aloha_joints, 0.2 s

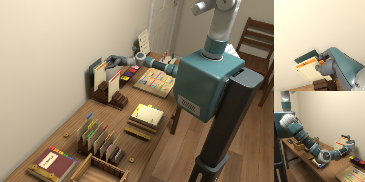R joints 37 23 -33 67 107 -36 -1, 679 -15 197, 1 95 -32, 99 2 11, 1, tips 15 39 124, 23 54 125, 6 55 125, -10 40 64, -22 40 57. Torso joints 792. Base. Camera -276 758 955, 53 -60 -60, -70 -71 9
[0.641, 0.409, -0.579, 1.162, 1.873, -0.621, -0.014, 0.01, 0.015, 0.039, 0.124, 0.023, 0.054, 0.125, 0.006, 0.055, 0.125, -0.010, 0.040, 0.064, -0.022, 0.040, 0.057, 0.792, 0.000, 0.000, 0.000]

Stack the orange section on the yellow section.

[0.661, 0.411, -0.587, 1.146, 1.876, -0.652, -0.006, 0.00, 0.016, 0.052, 0.119, 0.022, 0.048, 0.123, 0.006, 0.049, 0.122, -0.010, 0.040, 0.061, -0.021, 0.041, 0.055, 0.792, 0.000, 0.000, 0.000]
